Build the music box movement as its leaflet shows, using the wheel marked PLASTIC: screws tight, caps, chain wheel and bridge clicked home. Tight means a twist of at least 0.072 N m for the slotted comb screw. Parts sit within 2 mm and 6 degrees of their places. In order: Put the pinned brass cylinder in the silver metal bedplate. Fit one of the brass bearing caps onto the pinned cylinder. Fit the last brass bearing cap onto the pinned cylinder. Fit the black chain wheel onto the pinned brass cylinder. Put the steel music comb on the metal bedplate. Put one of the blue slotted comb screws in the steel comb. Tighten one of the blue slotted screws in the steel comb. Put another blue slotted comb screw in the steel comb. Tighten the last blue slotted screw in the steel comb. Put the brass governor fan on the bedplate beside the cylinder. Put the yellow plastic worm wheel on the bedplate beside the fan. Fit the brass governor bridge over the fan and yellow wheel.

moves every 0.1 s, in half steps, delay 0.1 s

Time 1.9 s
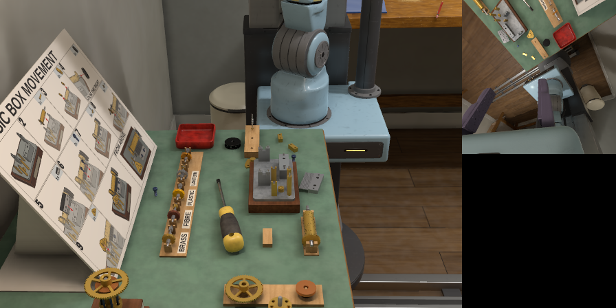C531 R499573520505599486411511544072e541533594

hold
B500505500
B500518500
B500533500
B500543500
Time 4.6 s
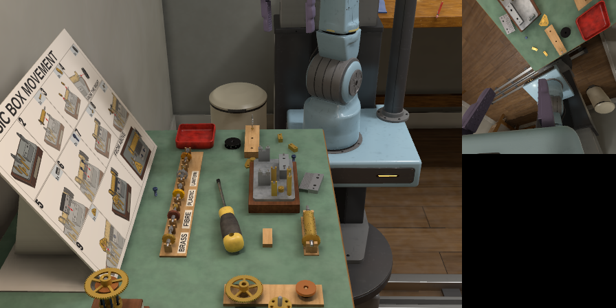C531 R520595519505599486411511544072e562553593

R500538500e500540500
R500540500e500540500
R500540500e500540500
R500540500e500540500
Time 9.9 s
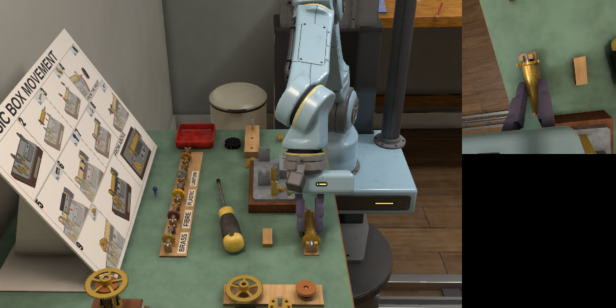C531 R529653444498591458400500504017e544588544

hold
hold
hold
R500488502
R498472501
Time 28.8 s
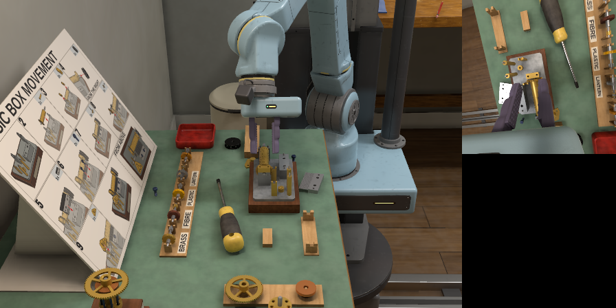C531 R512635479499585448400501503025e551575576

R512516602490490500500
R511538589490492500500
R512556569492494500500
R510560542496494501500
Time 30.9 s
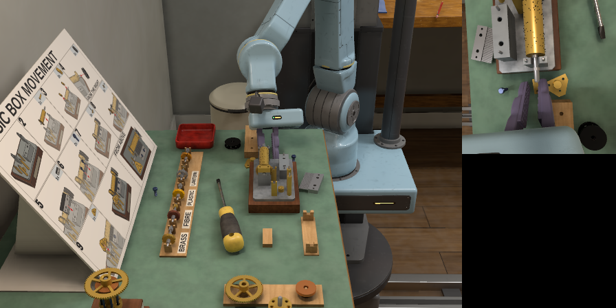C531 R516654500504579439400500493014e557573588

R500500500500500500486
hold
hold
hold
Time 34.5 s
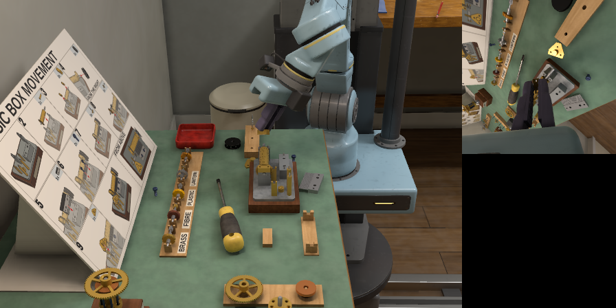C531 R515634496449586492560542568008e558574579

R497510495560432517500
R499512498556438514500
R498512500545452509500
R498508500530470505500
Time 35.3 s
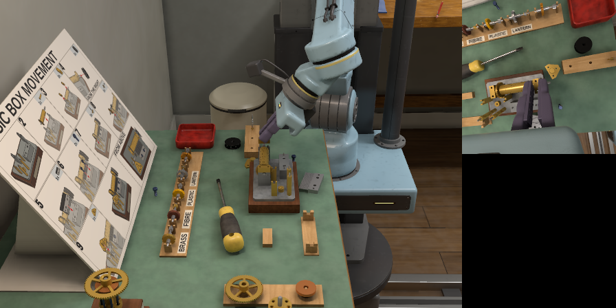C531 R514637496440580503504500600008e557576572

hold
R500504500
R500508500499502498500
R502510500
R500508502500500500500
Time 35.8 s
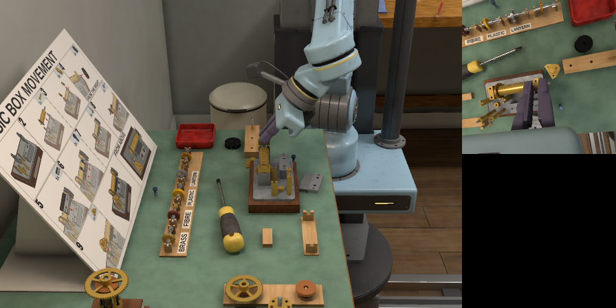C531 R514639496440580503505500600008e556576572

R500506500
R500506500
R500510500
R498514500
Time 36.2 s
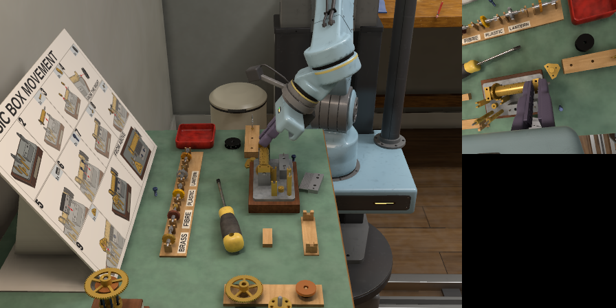C531 R514640496440580503505500600008e556576571

R496518501
R494522500
hold
hold
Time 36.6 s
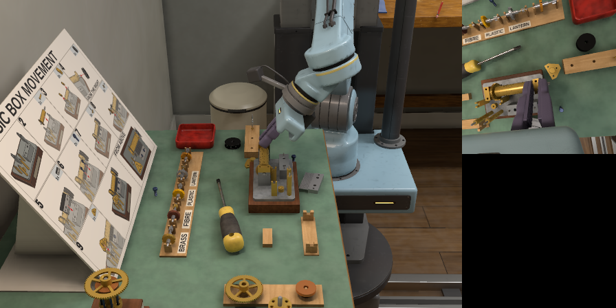C531 R514641496439579501504502600008e556576571

R498512500
R500504500
R500502500
hold
hold
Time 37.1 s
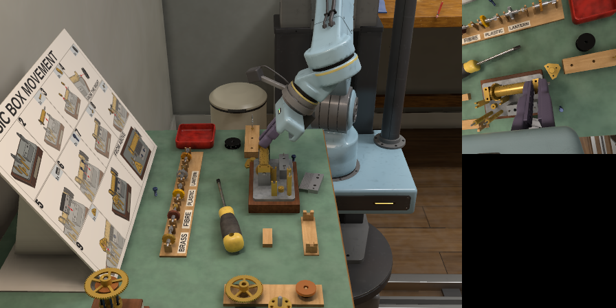C531 R514641496440580502505501600008e556576571

R500502500500500498514
R500502500500500498505
hold
hold
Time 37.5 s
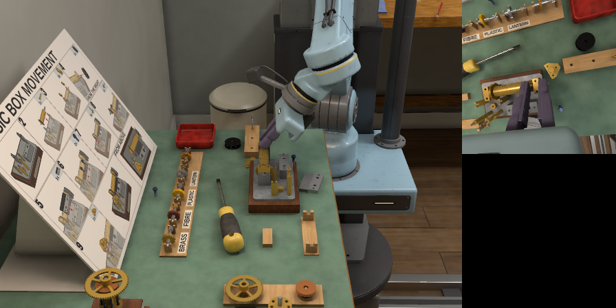C531 R514641496440580502505501600013e556576572

R500494500
R500484502
R496476507490512500500
R488478516473530500500
R484486525457548498526
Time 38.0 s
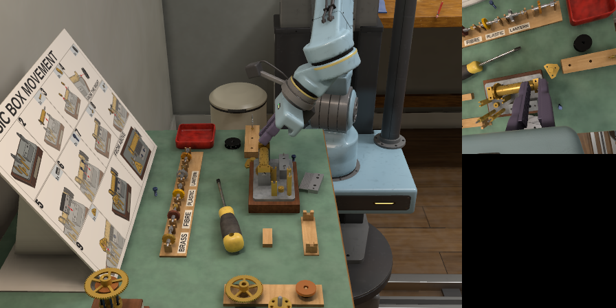C531 R514638496441581502508503600013e557575573

R483500529448560495500
R483508527444566492500
R484510523443568490500
R484510521443568490500
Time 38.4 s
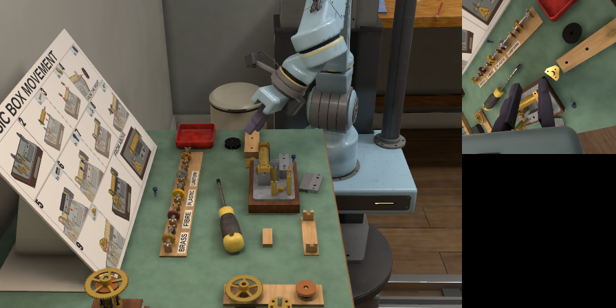C531 R510637502444582497548536580033e558574580

R486512521445570490500
R489514520446570486500
R487514519448570485500
R487514519448570485500
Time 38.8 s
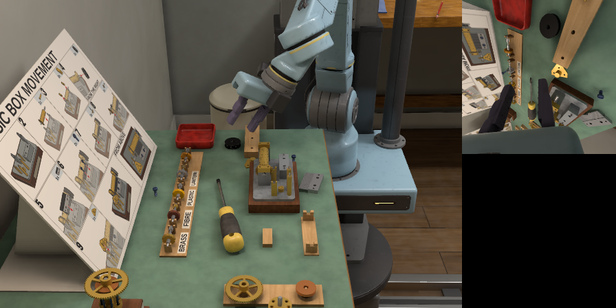C531 R507640506447585490581553525039e559573585

R487514517448570485500
R487514519449572483500
R487518519450570479500
R486520521451568480500
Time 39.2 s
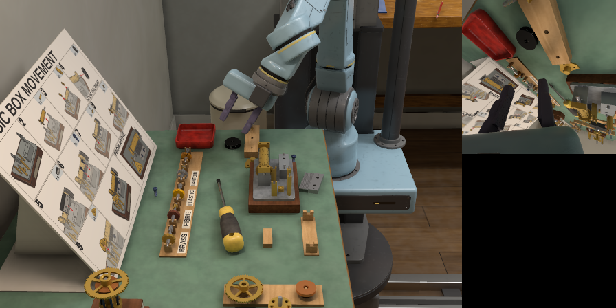C531 R504643511451586484582540460039e560573589

R486524521454570478500
R490524516461558482500
R493522513472540487500
R496514507485522492500
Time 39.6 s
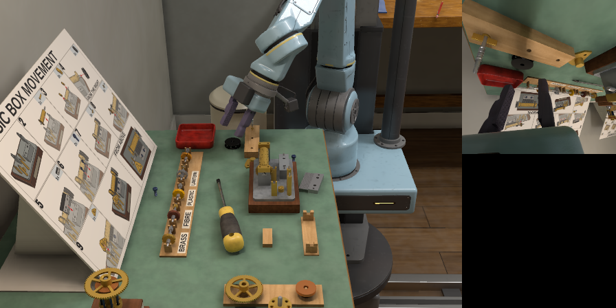C531 R501648515455586478554507416039e561573592

hold
R500502500
R500500500500500500500
hold
hold
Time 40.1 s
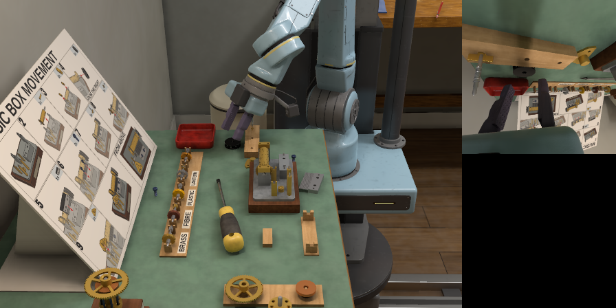C531 R501650516456587477546500411039e560573592

R500506500
R498512500
R498520500
R498524500
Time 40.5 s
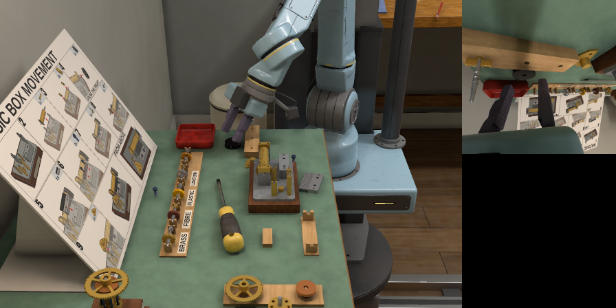C531 R500651516455587477546500411039e560573592

R498522500
R500514502
R500508502
R500504502
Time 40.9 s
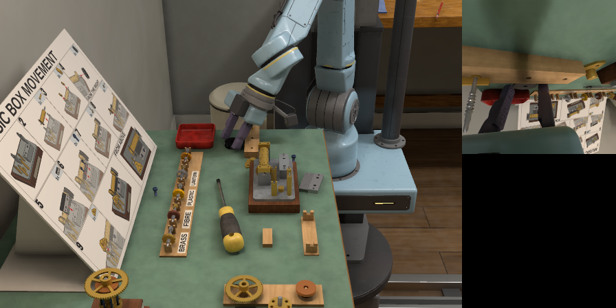C531 R500655516455587477546500411039e559573590

hold
R500498502
R500498500500500500461
R500500500
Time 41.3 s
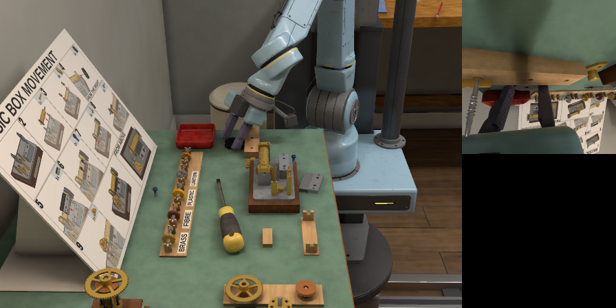C531 R500656516455587477546500411039e559573590

hold
hold
hold
hold
hold
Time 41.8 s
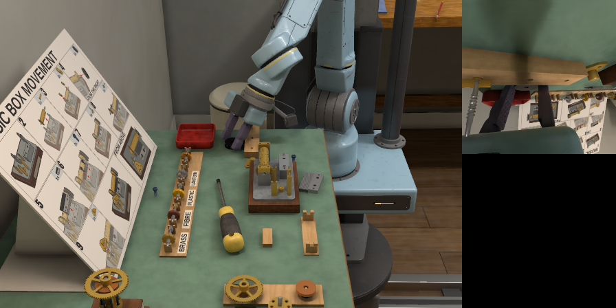C531 R500656516455587477546500411035e559573590

hold
hold
hold
hold
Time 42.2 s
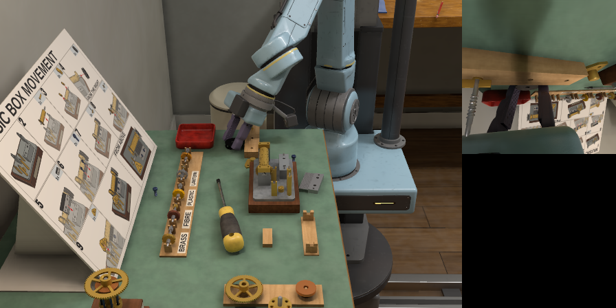C531 R500656516455587477546500411031e559573590

hold
R500486500495504497500
R500472498487512493500
R501460496471528483500
R503454495455544472500
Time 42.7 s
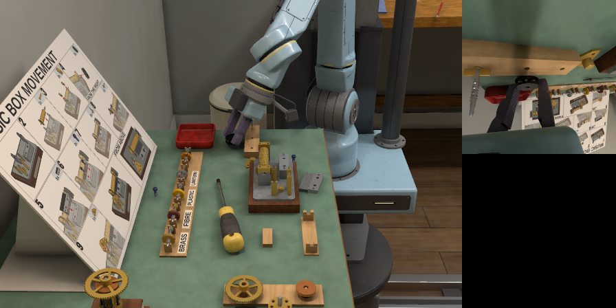C531 R500652516458587474539492408030e560573591

R505452495447552464500
R508458492447554458500e520502528
R507462489448554454500
R510464486448552452500
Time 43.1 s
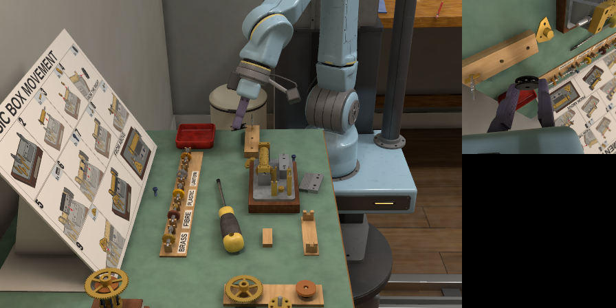C531 R502642514468584455493451413030e564573598

R515468483451550449500
R519474482454550445500
R522486479457548442500
R523498473457546440500
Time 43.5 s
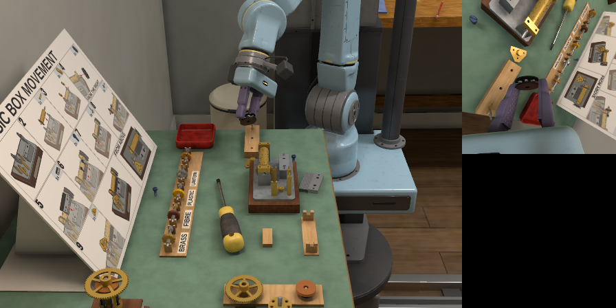C531 R505635510479575437442438447030e565573602

R521510474461540441500
R517518480467534444500
R515526483470530445500
R512532484473528444500
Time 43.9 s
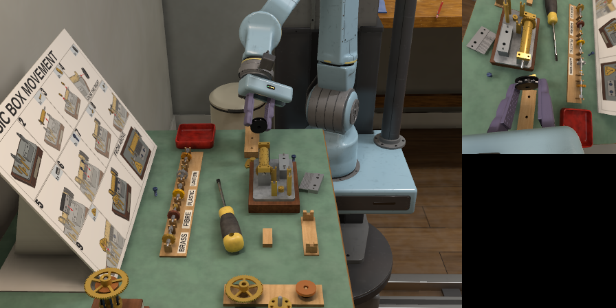C531 R509638505489562423408463484030e564573602

R508532485474526448500
R505528489480520458500
R502522492486512472500
R501512496493504486500
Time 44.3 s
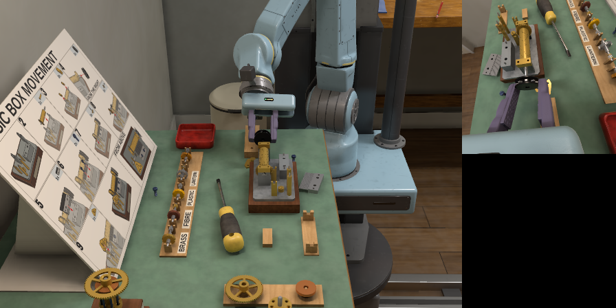C531 R511644502495551414400497504030e560573597

hold
hold
hold
R501500494
R502500490498498500500
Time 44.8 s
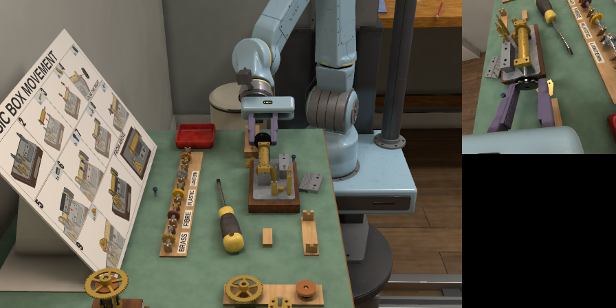C531 R511645502496550413400501505030e559573595

R502502490
R502500492
R500500492
R498500491
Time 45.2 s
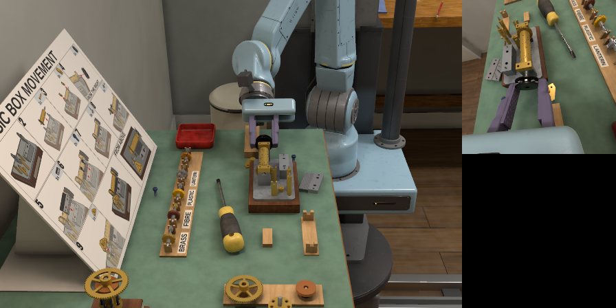C531 R511645500497549413400501504030e558573593

R500500490
R500500492
R500500494
R500500494
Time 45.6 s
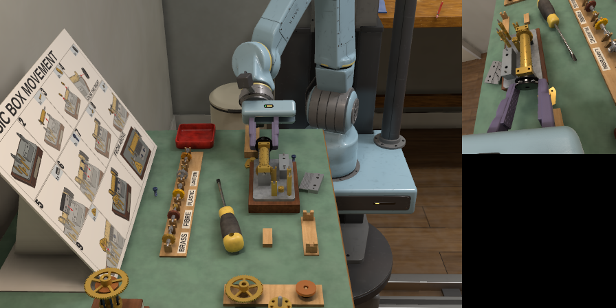C531 R511645498497549413400501504030e558573592

hold
R499500496
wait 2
R500500498
R500500500
hold
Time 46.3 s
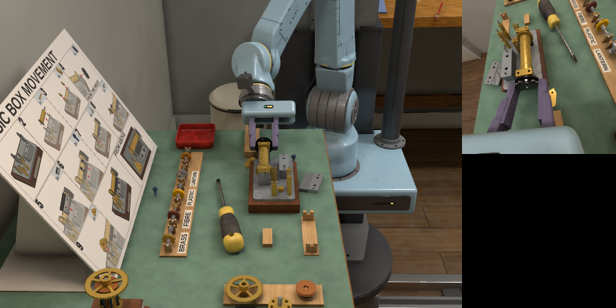C531 R511645497497549413400501504030e557573591

hold
R500500500500500500514
R500500500500500500508
hold
hold
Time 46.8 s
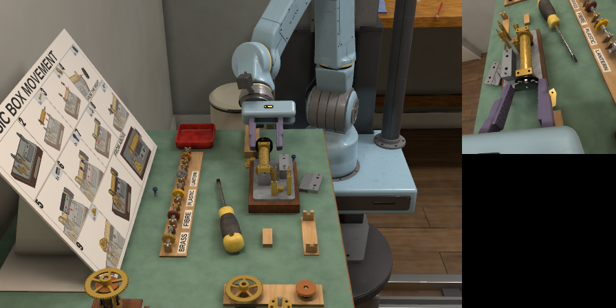C531 R511645497497549413400501504040e557573591

R499498506
R498494516
R500482523505494514500
R503468521512482536500
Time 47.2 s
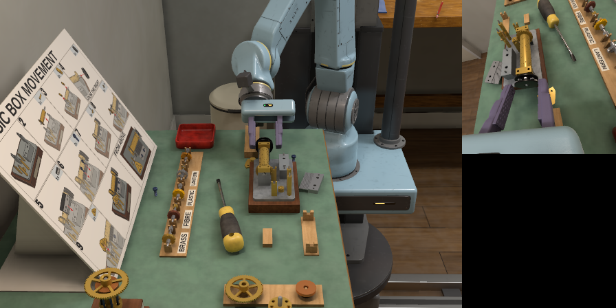C531 R511644499497549413400501504039e558573593

R507462514519470556500
R513464505524462568500
R521470499528456571525
R526478496532452572500
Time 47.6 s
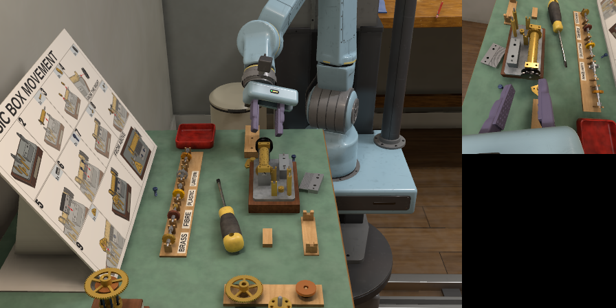C531 R513637502494558419408464481039e562573601

R524486494532450570500
R525492492533448566500
R527496490534448562500
R525500490536446561500
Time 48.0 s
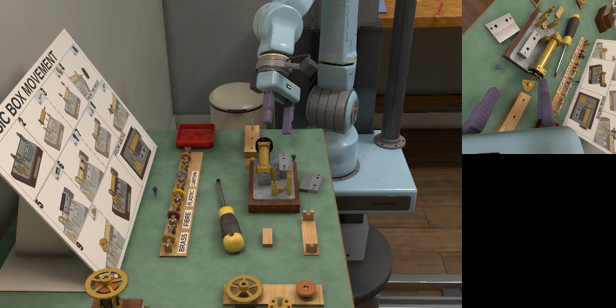C531 R518634501488571431452435441064e565573603

R525502490537440559500
R523504489538440555500
R523504489540438553500
R523506489541436549500
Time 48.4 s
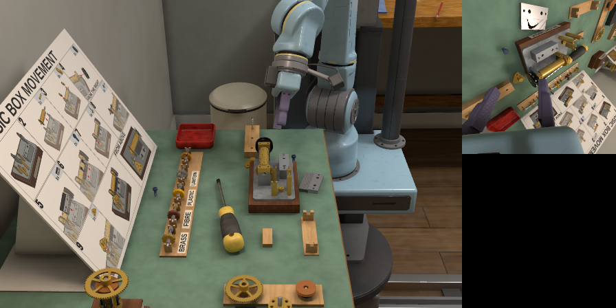C531 R524634499481581445513446417064e565573600

R521508491542436546500
R521508489543434544500
R521508489546434540500
R523508489547434536500
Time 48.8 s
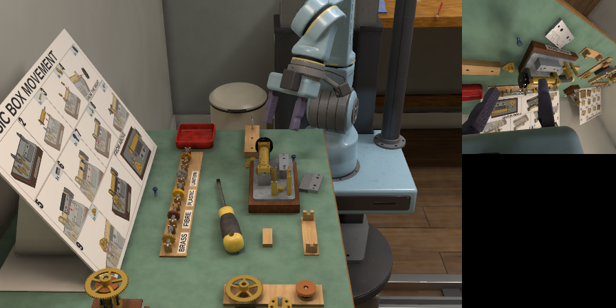C531 R529636497473588460567487426064e563573594

R521510491548432532500
R521510491548430531500
R521512489551430527500
R521512489552430523500
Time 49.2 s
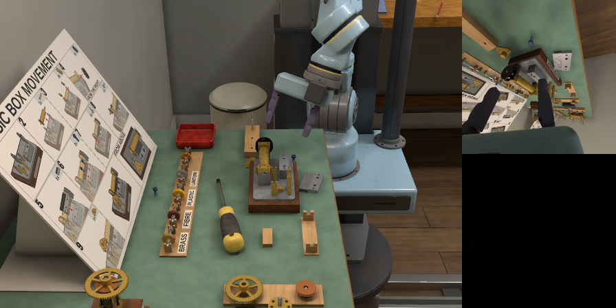C531 R533637495466591477592527473064e561573586

R521514489553430519500
R523514489554430516500
R524516485556430514500
R524518485557432510500
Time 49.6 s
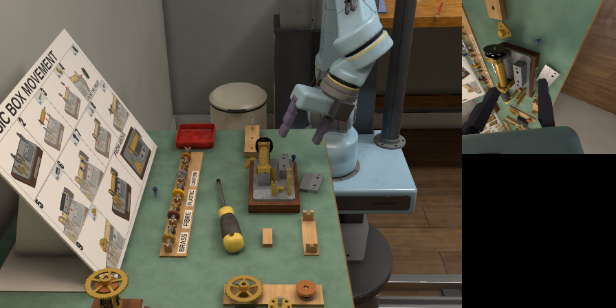C531 R538640493460591494584540536064e560575575

R525520484558432506500e488516439
R523524483557434502500
R516528485549446500500
R508526492535462500500
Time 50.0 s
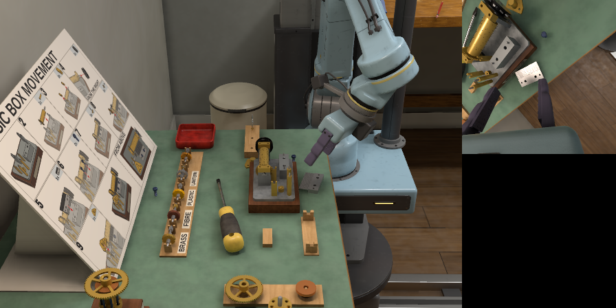C531 R543644489453588511550516585064e558578562

R500516498519478499500
R500508500
R500502500502498500500
hold
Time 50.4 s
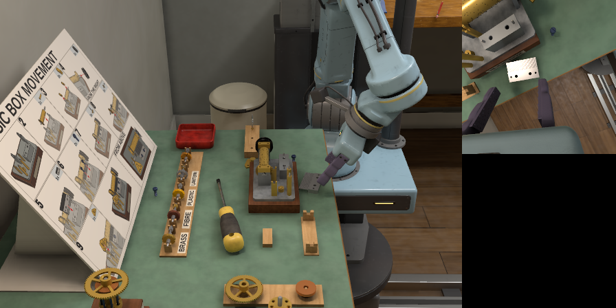C531 R545648488451586517533500595064e557580556

hold
R493506502
R488512505
R479520509
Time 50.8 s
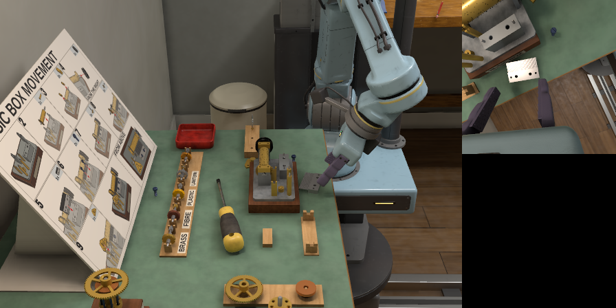C531 R544649488451585517532500595064e557581556

R477528511
R482526506
R494520500
R499510498
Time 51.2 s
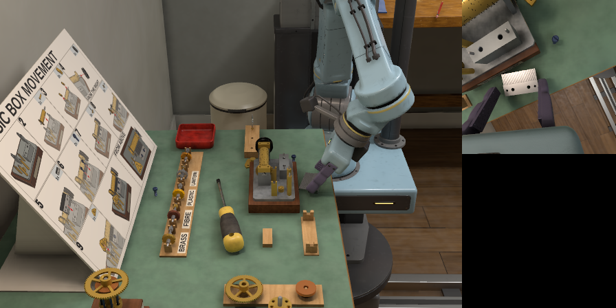C531 R540654490451585517532500595064e556581556

R500504498
hold
hold
R500500500500500500460
R498500500500500500460
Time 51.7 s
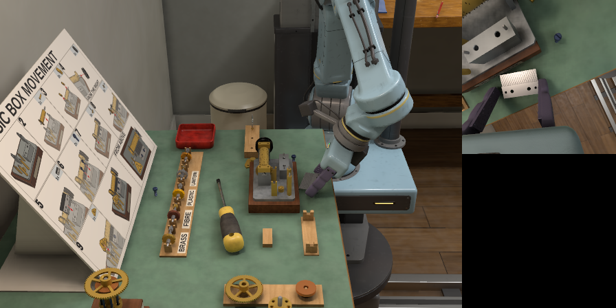C531 R540655490451585517532500595064e556581556

R498500500500500500460
R500500500500500500460
R502500500500500500490
R500500500500500500490
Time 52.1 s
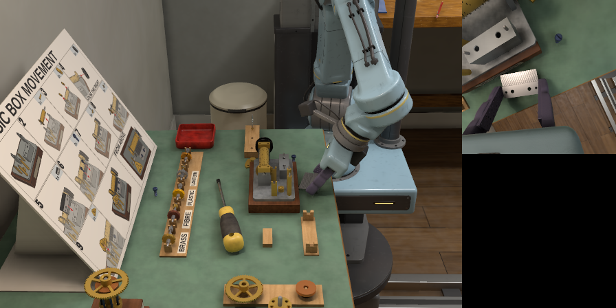C531 R540655490451585517532500595056e556581556

R500500500500500500490
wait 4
R500488500
R500474500500498500500
R496450501499492498500
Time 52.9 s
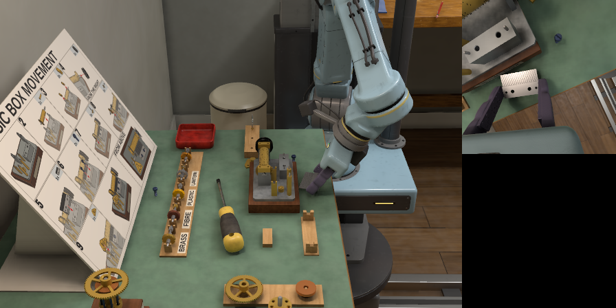C531 R540655490451585517532500595055e556581556

R487430501499484498500
R468422504498478500500
R449432508500472500500
R435470513500472500500
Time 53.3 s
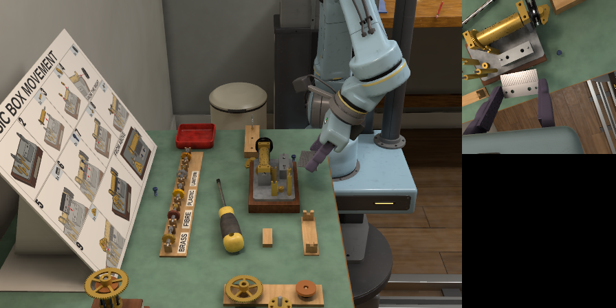C531 R536641490450586511522501598055e557578563

R435506515498478500500
R454522509500486502500
R479522503500494502500
R494514500
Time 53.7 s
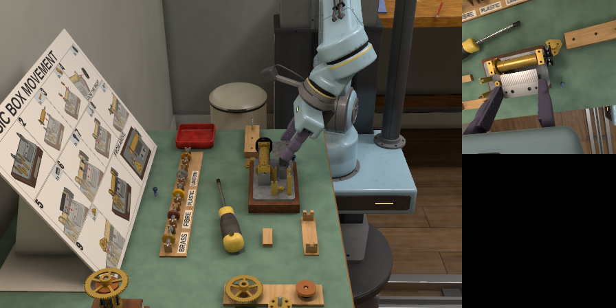C531 R524639492449586502505501600055e555576570

hold
hold
hold
R500504500
R500508500502500500500
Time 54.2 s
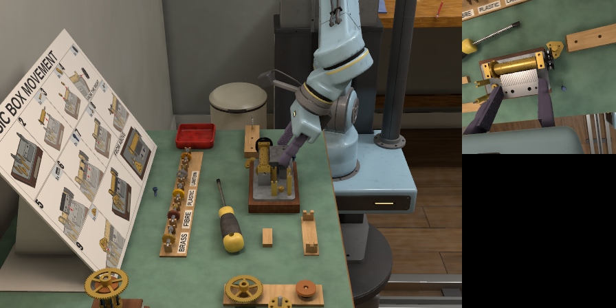C531 R523641492449586502505501600055e555576570

R500508500
R502508500
R500506500
R500506498
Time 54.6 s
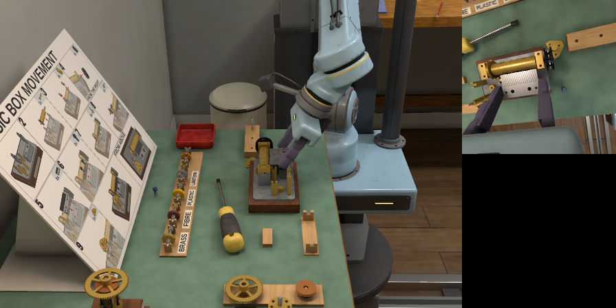C531 R523643493449586502505500600055e555576569

R500506500
R500506500
hold
hold
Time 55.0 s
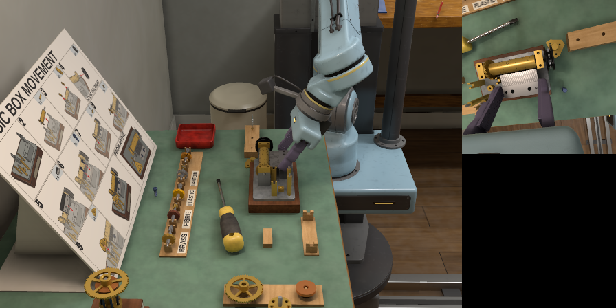C531 R523644492448586502505500600055e555576569

R500500500
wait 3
R500500500500500500514
R500500500500500500505
hold
